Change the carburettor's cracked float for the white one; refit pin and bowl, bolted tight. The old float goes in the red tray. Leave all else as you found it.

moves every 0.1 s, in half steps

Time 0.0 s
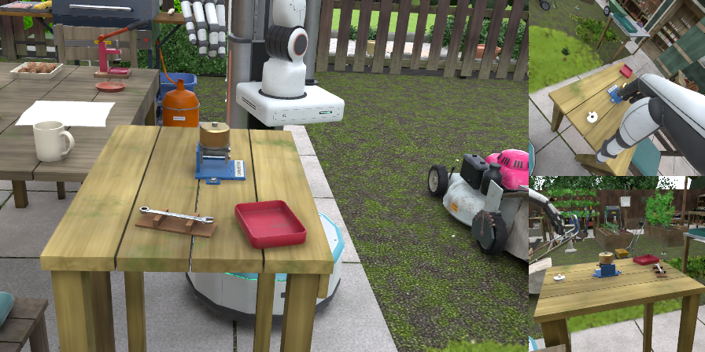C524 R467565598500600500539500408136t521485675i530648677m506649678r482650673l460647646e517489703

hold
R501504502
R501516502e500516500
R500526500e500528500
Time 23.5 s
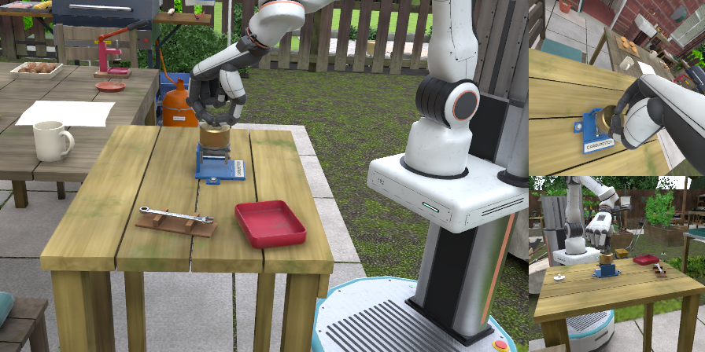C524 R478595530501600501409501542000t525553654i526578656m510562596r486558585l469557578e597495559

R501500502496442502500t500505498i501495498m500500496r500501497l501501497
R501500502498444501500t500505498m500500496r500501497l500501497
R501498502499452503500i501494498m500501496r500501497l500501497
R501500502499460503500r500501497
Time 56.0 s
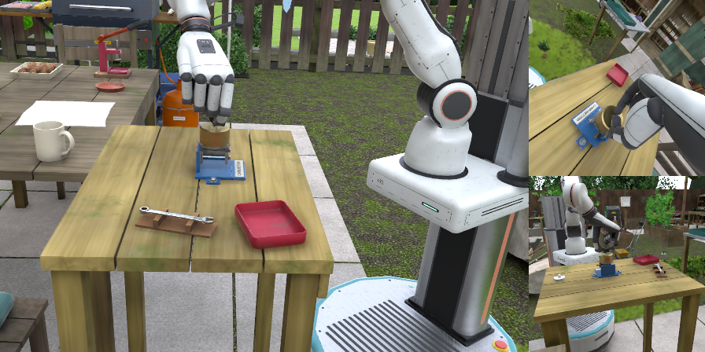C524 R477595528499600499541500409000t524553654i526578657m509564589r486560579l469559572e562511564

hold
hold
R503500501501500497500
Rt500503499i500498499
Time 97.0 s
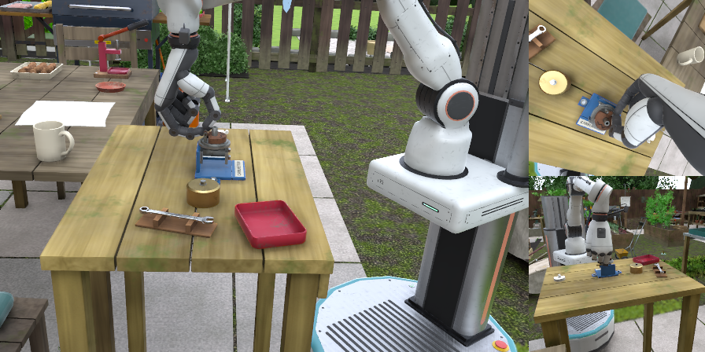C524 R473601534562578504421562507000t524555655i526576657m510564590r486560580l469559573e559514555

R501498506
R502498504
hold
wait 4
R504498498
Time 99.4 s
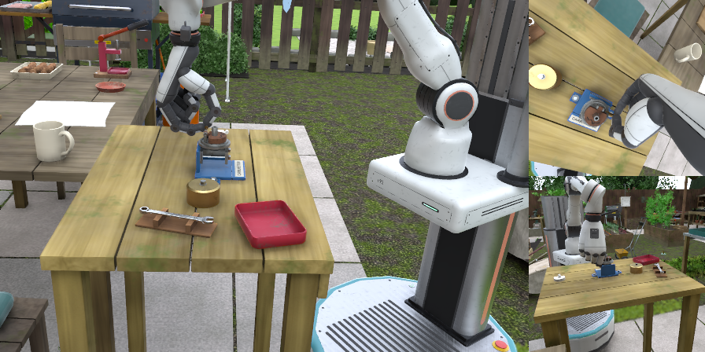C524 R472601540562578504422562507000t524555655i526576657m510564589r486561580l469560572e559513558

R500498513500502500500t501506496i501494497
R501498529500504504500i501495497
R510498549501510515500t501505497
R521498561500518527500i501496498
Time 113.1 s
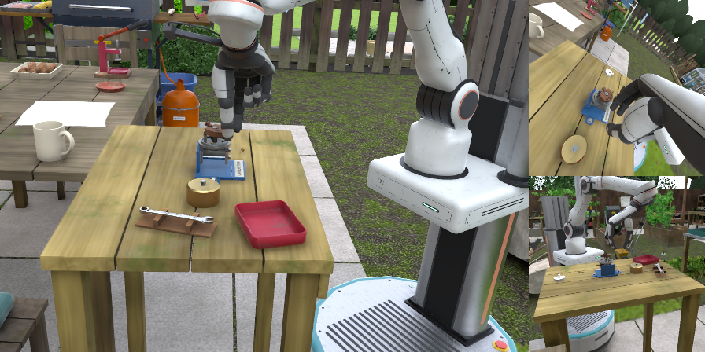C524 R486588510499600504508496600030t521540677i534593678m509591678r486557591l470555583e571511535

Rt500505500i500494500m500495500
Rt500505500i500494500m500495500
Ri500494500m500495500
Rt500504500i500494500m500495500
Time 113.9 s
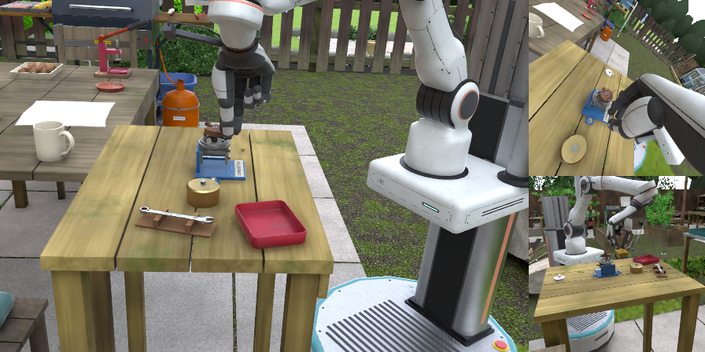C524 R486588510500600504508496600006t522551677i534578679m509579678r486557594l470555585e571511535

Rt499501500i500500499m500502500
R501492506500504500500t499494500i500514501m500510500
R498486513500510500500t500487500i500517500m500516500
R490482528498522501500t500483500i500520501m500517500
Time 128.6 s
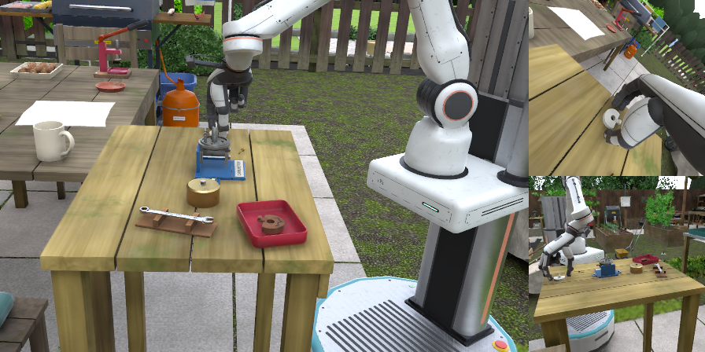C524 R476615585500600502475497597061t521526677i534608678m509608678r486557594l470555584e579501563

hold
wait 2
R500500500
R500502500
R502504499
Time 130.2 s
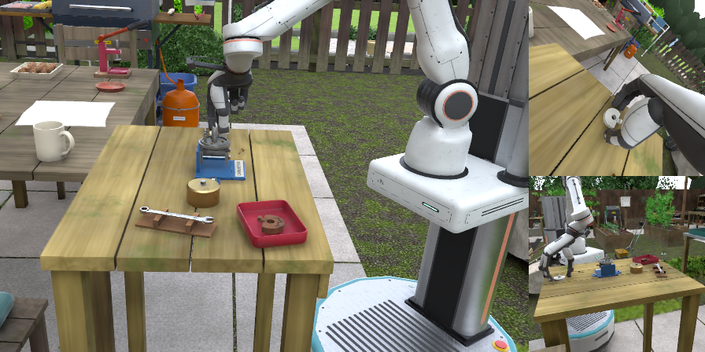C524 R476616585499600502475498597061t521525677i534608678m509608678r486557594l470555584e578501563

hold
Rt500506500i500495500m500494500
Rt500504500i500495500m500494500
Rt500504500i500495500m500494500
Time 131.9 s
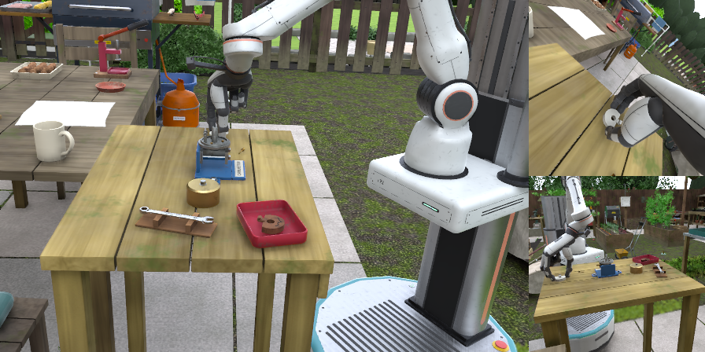C524 R476616585499600502475498597044t521533676i534598678m509598679r486558582l470558574e578501563

hold
R500492500r500502498l500501499
R500484500500498500500
R502470499500494500500
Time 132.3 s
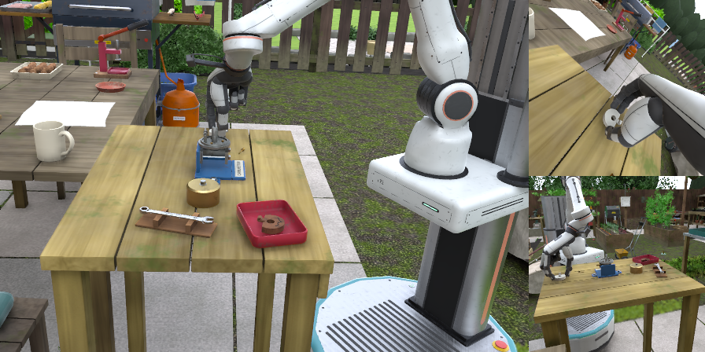C524 R476614584500600503474497597044t521533676i534598678m509598679r486559580l469559573e579501563

R503460496500488500500r499502499
R502458487500472500500
R503464480500456500500
R503470476500448500500
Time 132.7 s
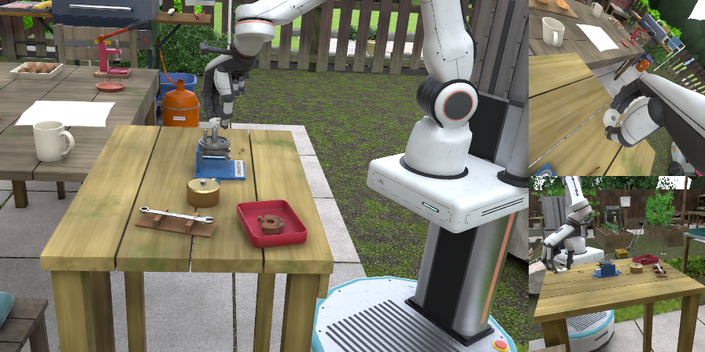C524 R476606581499600503451497587044t521533676i534598678m509598679r485561579l469559573e588497564

R503474471498446501500
R503478467498446501500
R503480467498448501500
R503480467498448501500
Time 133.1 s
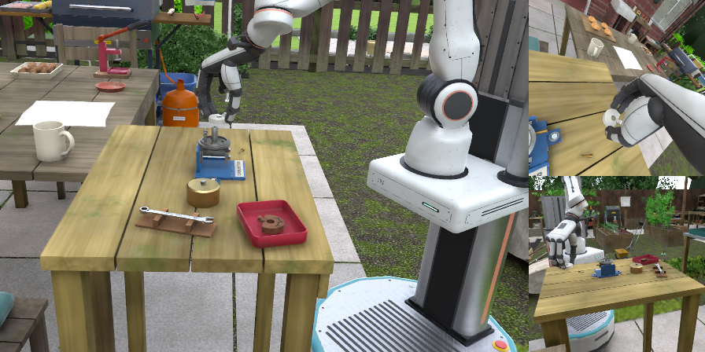C524 R477602574499600502420498560044t521533676i534598678m509598679r485561579l469559573e599495565

R504480469498448501500
R503480471498450501500
R500480470498450501500
R501482472498454501500
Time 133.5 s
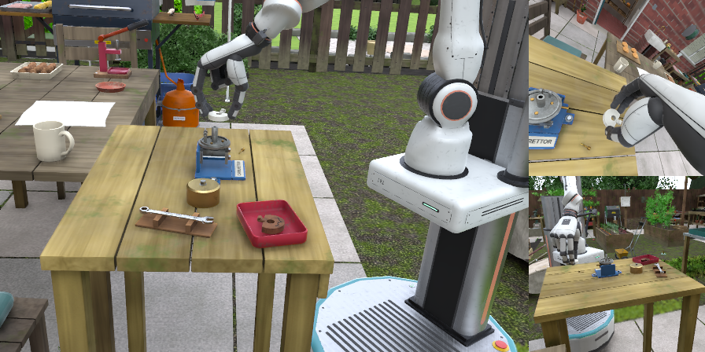C524 R477598567498600502403498525044t521533676i534598678m509598679r485561579l469559573e606494567

R502484474498458501500
R503486476497460499500
R501486477497460499500
R500484475496460502500
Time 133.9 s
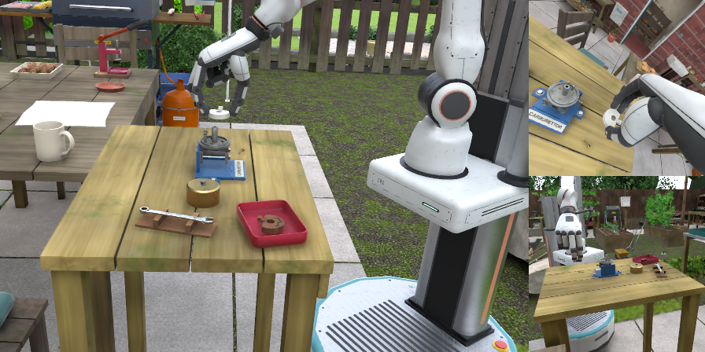C524 R477595562498600502400498494044t521533676i534598678m509598679r485561579l469559573e607494567

R500484475496460502500
R501482472497458499500
R500484470497454499500
R501484468497450499500
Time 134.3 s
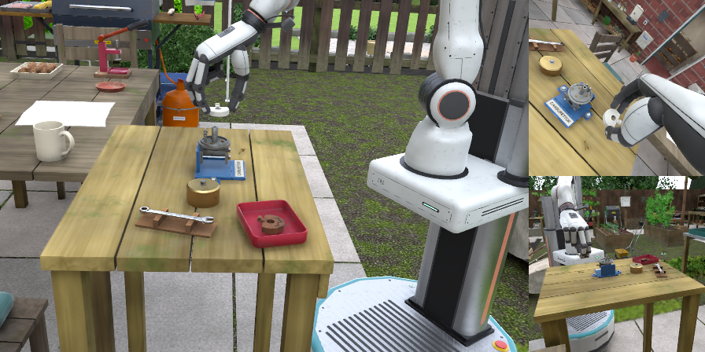C524 R477591556497600501407498462044t521533676i534598678m509598679r485561579l469559573e606494567

R502484465497446499500
R501482463497446499500
R500486466496448497500
R502490465496448497500
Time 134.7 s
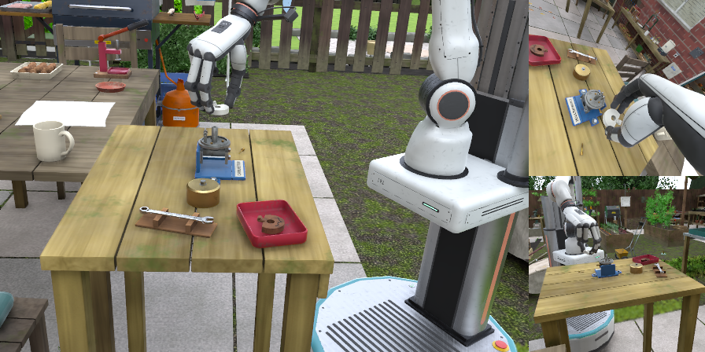C524 R477588548498600500430499428044t521533676i534598678m509598679r485561579l469559573e598495568

R501492463496446497500
R502492461496446497500
R503494462496446497500
R503498462497446499500
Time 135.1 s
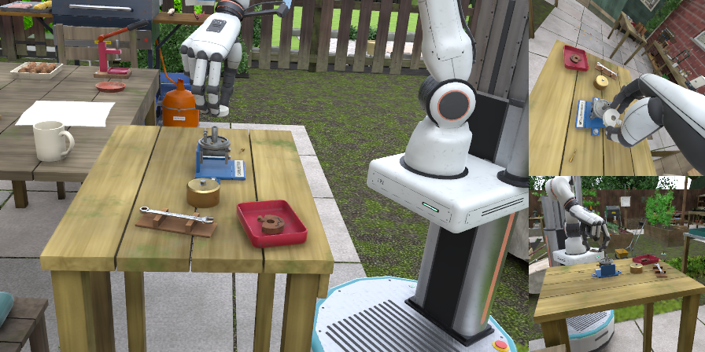C524 R477586540498600499465498406044t521533676i534598678m509598679r485561579l469559573e587498569

R502500461499446498500
R502498461498446496500
R502500461498448496500
R502506465498452496500
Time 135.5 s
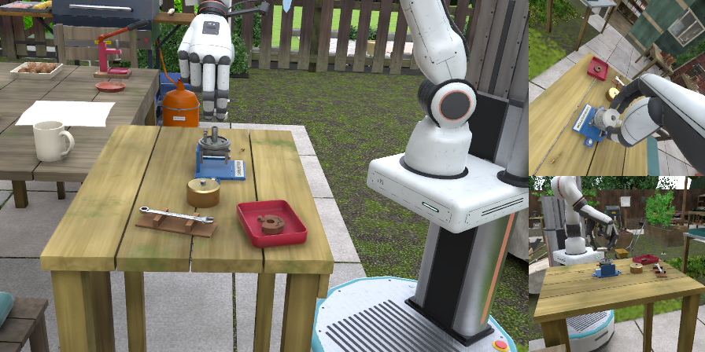C524 R477586532499600498505498400044t521533676i534598678m509598679r485561579l469559573e574503567

R502510470499460498500
R501512481499476498500
R503512494501492497500m499495498
R503506501
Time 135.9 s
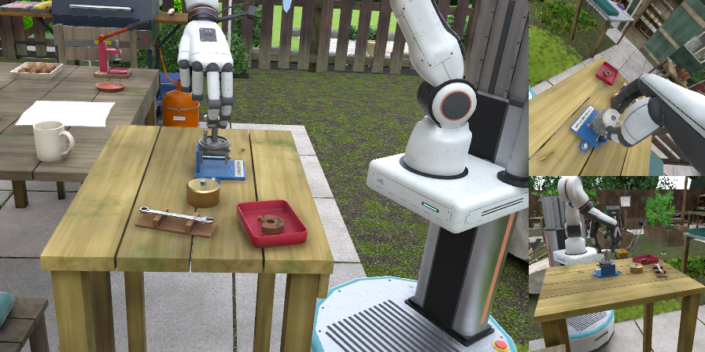C524 R478589529500600499520499402044t521533676i534598678m509597678r485561579l469559573e567507565

R502500499499500498500
hold
R503500501
hold
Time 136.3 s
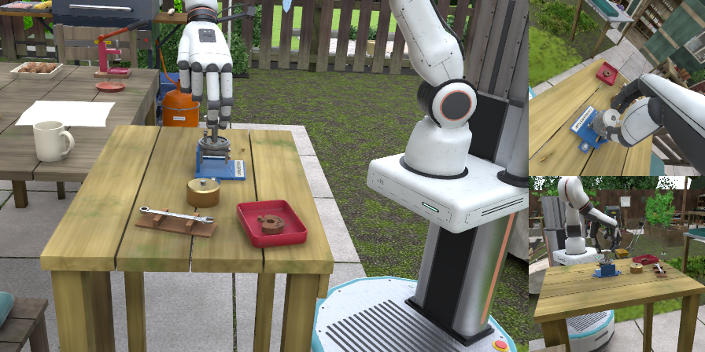C524 R478589529500600498520498402043t521533676i534598678m508597678r485561579l469559573e567507565

hold
hold
R503498501497496499500
R501500502496490497500
R501502502496490497500
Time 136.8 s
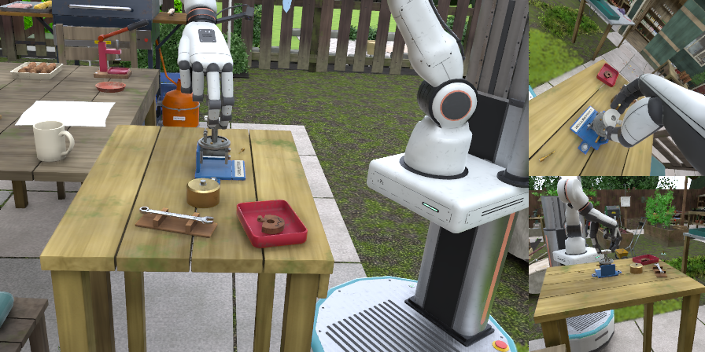C524 R478590529501600497523496403043t521533676i534598678m508597678r485561579l469559573e565508565

R501504502
R503506501
R503506501
R503506501
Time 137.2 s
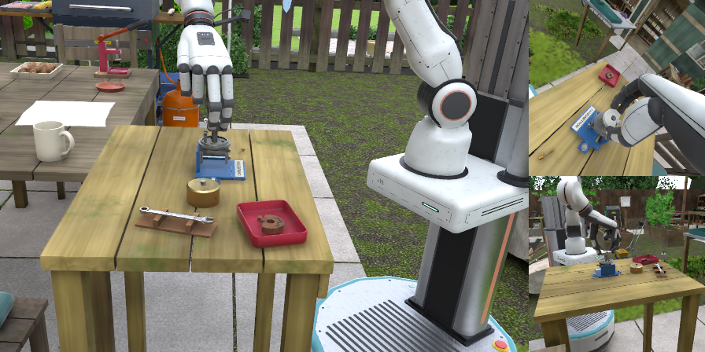C524 R478591529502600496526495403043t521533676i534598678m508597678r485561579l469559573e564509566

R503506501
R503508501
R503508501
R502510499
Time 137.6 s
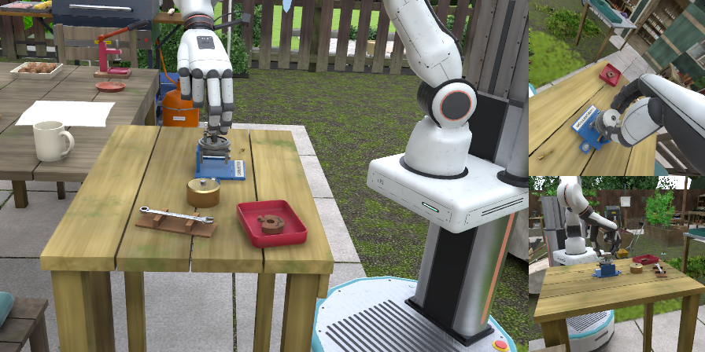C524 R478593529502600496525495403043t521532676i534598678m508597678r485561579l469559573e563509566

R502510499
R503508501
R503506501
R503506501
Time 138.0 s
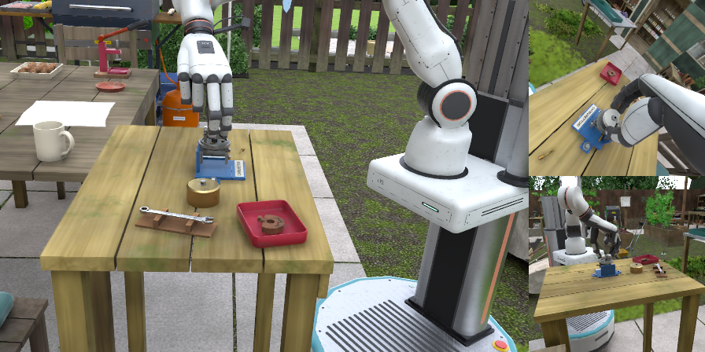C524 R478595529502600496525495403043t521532676i534598678m508597678r485561579l469559573e563510565

R503506501
R503506501
R503504501
R502504499
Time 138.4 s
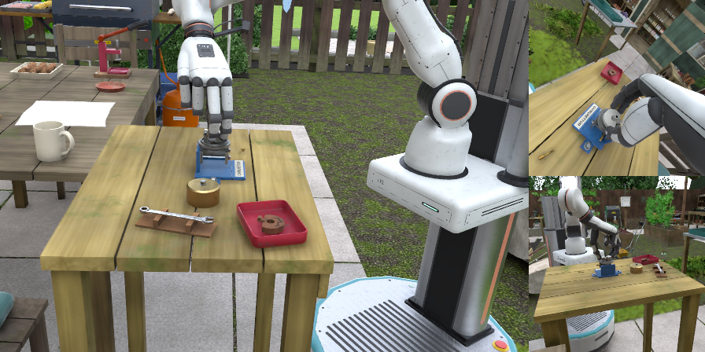C524 R478597529502600496525495403043t521532676i534598678m508597678r485561579l469559573e563510565

R502504499
R503504501
R503502501
hold
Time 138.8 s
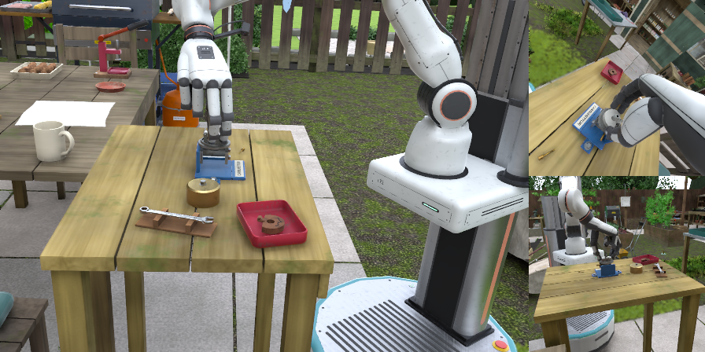C524 R478598529502600496525495403043t521532676i534598678m508597678r485561579l469559573e563510565

hold
Rt499506499i499498499m501497499
Rt500502500i500499500m500499500
Rt500499500i500501500m500501500
Rt500499500i500501500m500501500
Rt500498500i500502500m500502500
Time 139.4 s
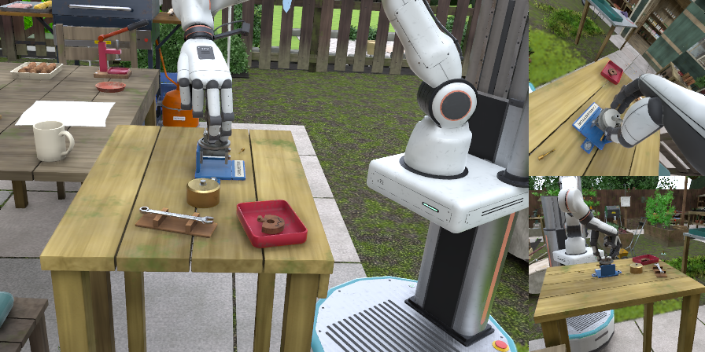C524 R478598529502600496525495403046t521531677i534599678m508598678r485561579l469559573e563510565

Rt500498500i500503500m500503500
Rt500494500i500508500m500508500r500499502l500499502
Rt500489500i500512500m500513500r500499505l501497504
Rt500489500i500512500m500513500r500498505l501497508
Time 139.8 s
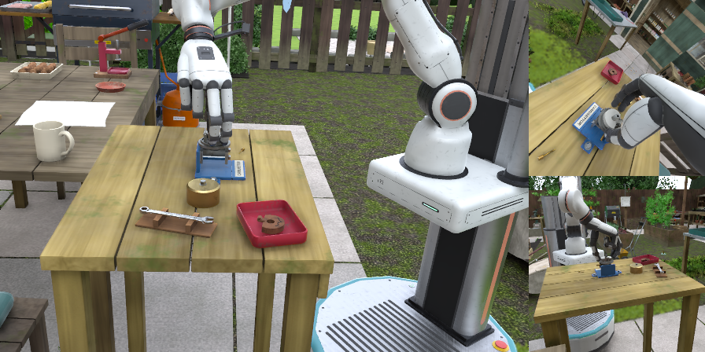C524 R478598529502600496525495403060t521525677i534607678m509607678r485560582l469558574e563510565

Rt500493500r500498509l501499505
Rr500499506l501500503
Rr500501505l501500502
Rr500500503l501500502
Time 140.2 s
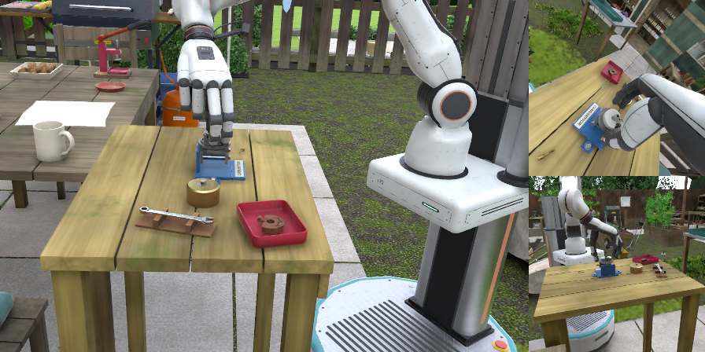C524 R478598529502600496525495403075t521518677i534614678m509615678r486558590l469556580e563510565

Rr500500503l500500502
Rl500500502
R503494501r500499502l500500502
R503486501503500501500
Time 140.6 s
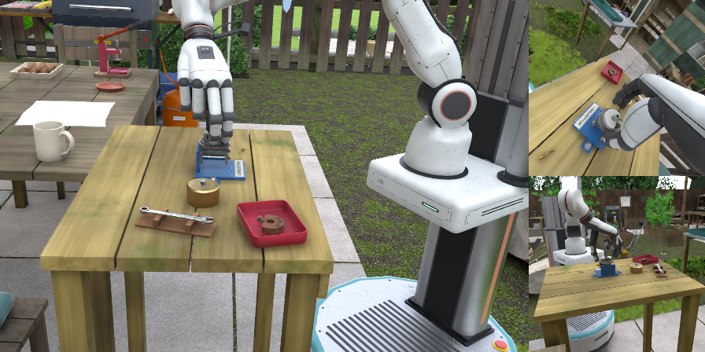C524 R478598529502600496525496403075t521518677i534614678m509615678r486557593l469556583e563510565

R503474501l501499501
R502466499501500502500l501499501
R503462501501500502500
R503464501501500502500
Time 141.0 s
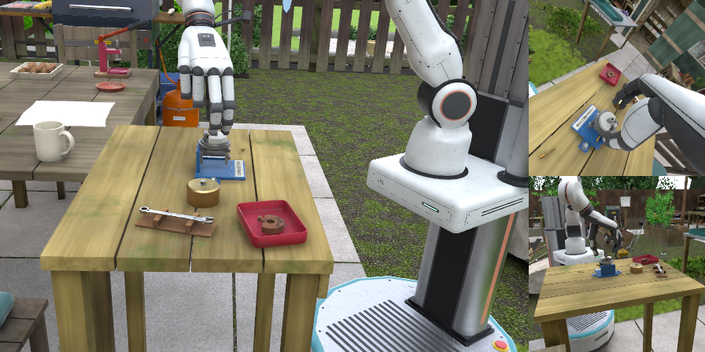C524 R478591529501600497525497403075t521518677i534614678m509615678r486557594l470555584e564509565

R503474501501500502500
R502484499
hold
R503496501
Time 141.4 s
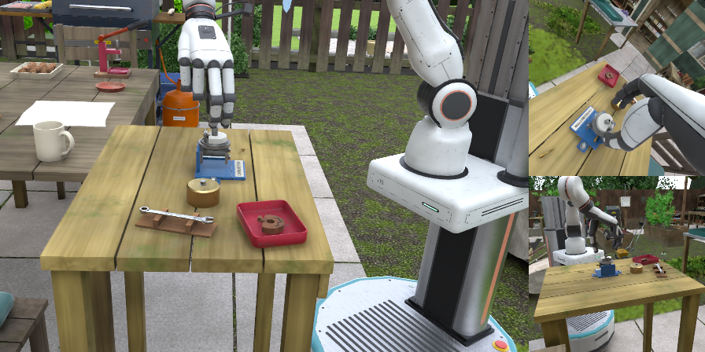C524 R477588529500600498525498403075t521518677i534614678m509615678r486557594l470555584e565508565

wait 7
Ri499501500
Rt500496501i498507501m500491497
Rt500485502i495518502m499469481
Rt500476501i493523501m499453455
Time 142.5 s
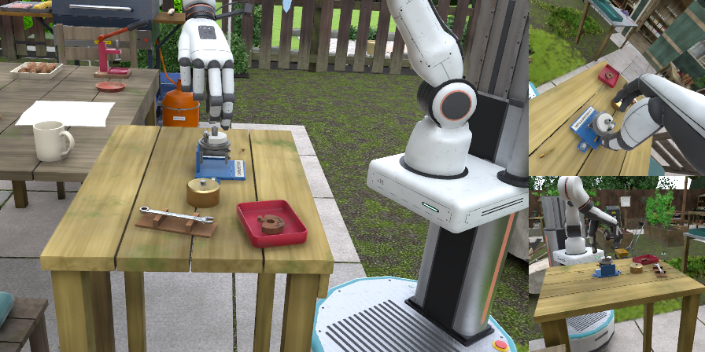C524 R478588529500600498525498403081t521508678i531628680m508592666r486557594l470555584e565508565

Rt501474498i492520499m500462442
Rt501481496i493516496m501480455
Ri495509497m501493478
Rt500496499m501497490
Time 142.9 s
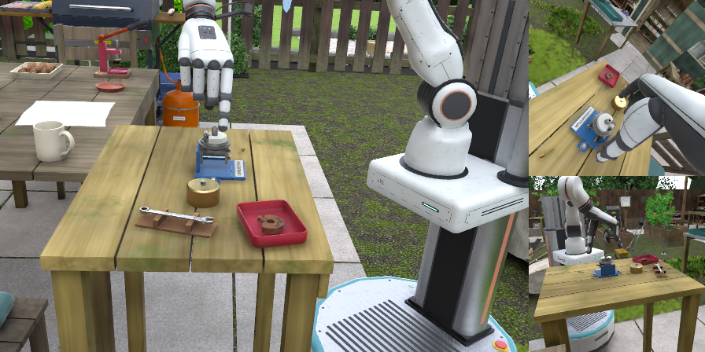C524 R478588529500600498525498403099t522485675i522648676m508561612r486557594l470555584e565508565

Rm501500492
R504498503t500509502i500498501
R505498506500506500500t500515502i500492502
R506500512500514500500i500489502
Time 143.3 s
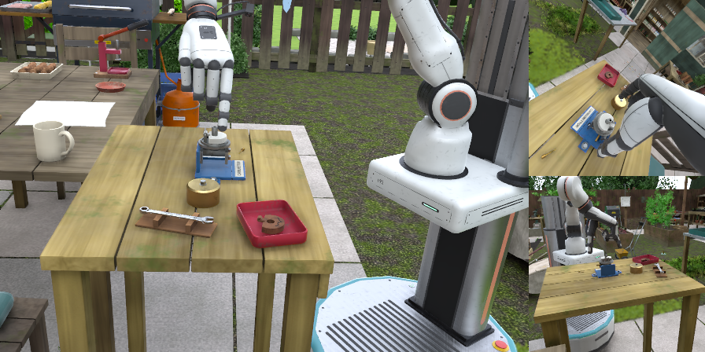C524 R478588530501600498522498403085t522496677i522643678m509562605r486557594l470555584e566507565

R511502521500526500500t500511500i500489501
R516502530501536502500t500509500i500489500
R518502535501544502500t500510500i500490500
R520504539500546500500t500510500i500490500
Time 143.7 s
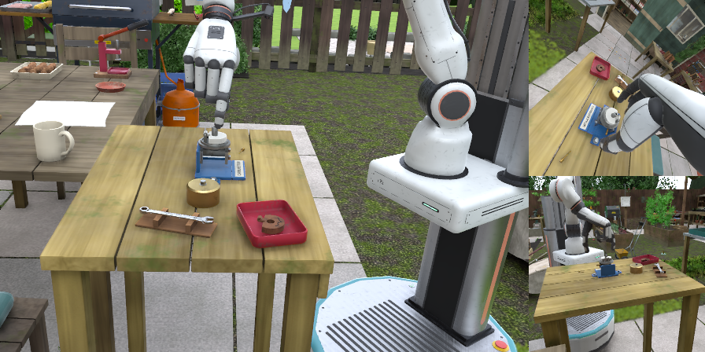C524 R481589536500600498493498400066t522507677i522628678m509562605r486557594l470555584e576502568

R520504539500548500500t500510500i500490500
R520504539501548502500t500509500i500490500
R520504539501548502500t500508499i500490499
R520506539503548501500t500508495i500489493
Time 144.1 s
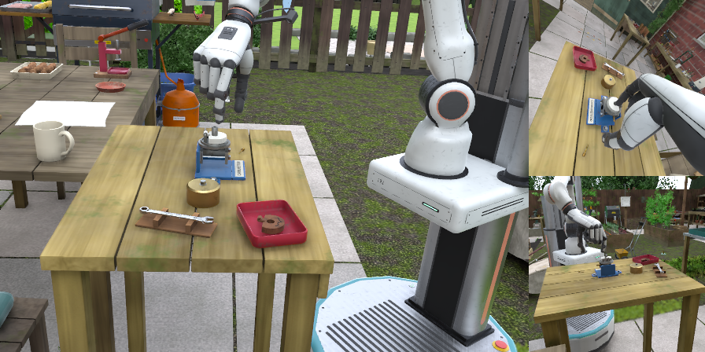C524 R485591545500600498457498410048t522519677i522615678m509562605r486557594l470555584e590497569

R519510537503550501500t500509489i500488485
R518514534503548501500t501509483i502488480
R517516532503548501500t500505487i502490485
R516518530501548502500t501504490i502490493
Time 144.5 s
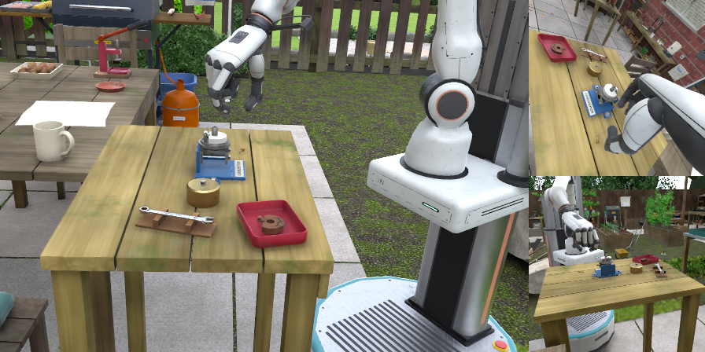C524 R489594552500600499427499432030t522529660i524599657m509562605r486557594l470555584e604494568

R514522527501548502500t501508494i501491499
R513526525503548501500t502512496i501488500
R512530523503548501500i500495500
R511532521503546501500t501506499i501495500
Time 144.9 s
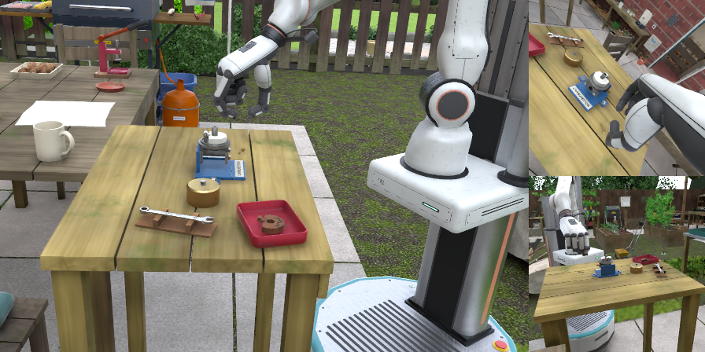C524 R491600558499600499407499464013t524541655i525588657m509562605r486557594l470555584e613493567

R510532520504542500500t500506500
R508528516504538500500t499498499i500498499
R507526514502534499500t500498500i500499500
R505522513502530499500t500503500
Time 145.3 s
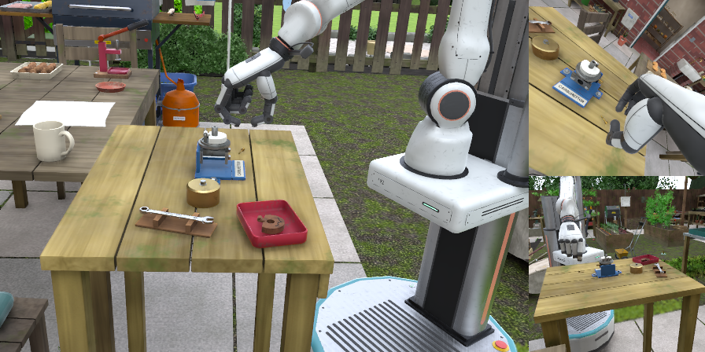C524 R493607562500600499400500492012t524541654i525586656m509562605r486557594l470555584e616493567

R504520512503528501500
R506520511503528501500t500504499i500497499
R506520512502528499500t501508497i501491496m500500497r500501497l501501497
R506520512502526499500t500501500i500499500m499500500r500501500l501500500
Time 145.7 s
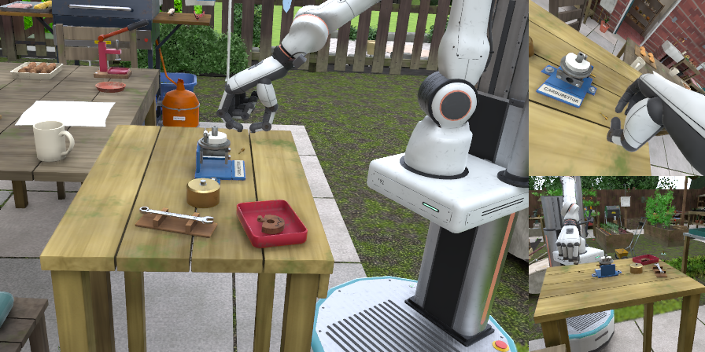C524 R494611564500600499401500513001t525549653i526581655m509562603r486557592l470556583e616493567

R506520512502526499500t501505499i501497499m500500499r500500498l500500499
R505520513502530499500t500498502i499505502m500500502r500500502l500500502
R506524515502534499500
R506524515502532499500r500500501
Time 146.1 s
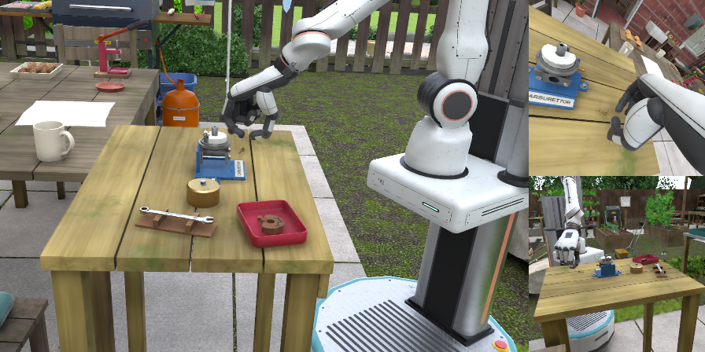C524 R496616567500600499407501536004t525548655i525585656m509562605r486557594l470556584e614493567

R504518512503524501500
R504512507503516501500
R502504504502508499500
R500500500
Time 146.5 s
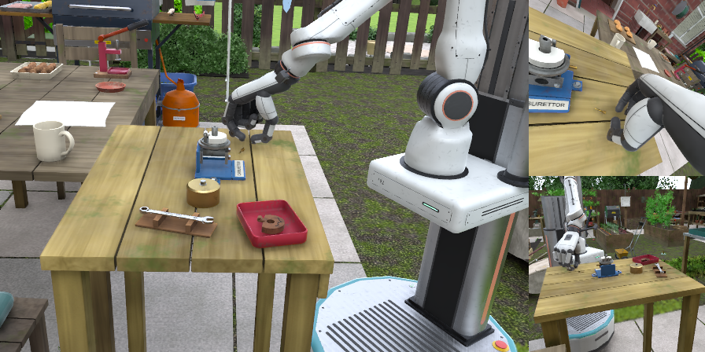C524 R496618569500600500411500545004t525548655i525585656m509562605r486557594l470556585e611493567

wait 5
R500500500
hold
hold
R499500498
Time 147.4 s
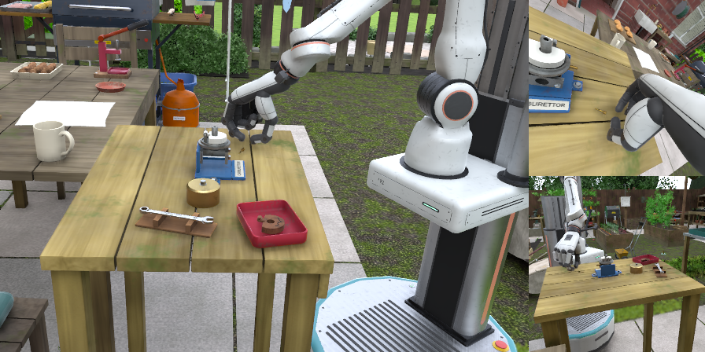C524 R496619568500600500411500545004t525548655i525585656m509562605r486557594l470556585e610493567

R497502495
R495504487
R493506481
R493506481
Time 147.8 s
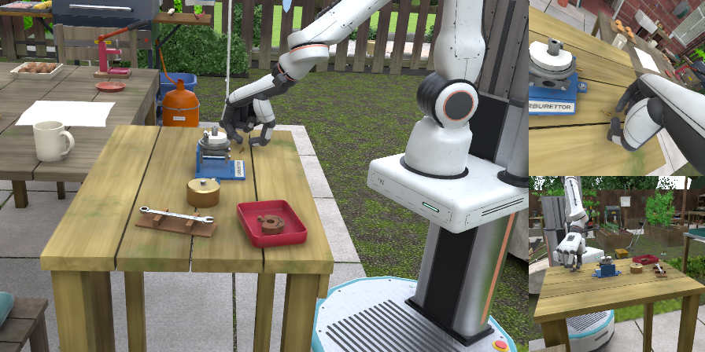C524 R495620565500600500411500545004t525548655i525585656m509562605r486557594l470556585e608493566

R493506483
R495506487
R497506495
R500504500
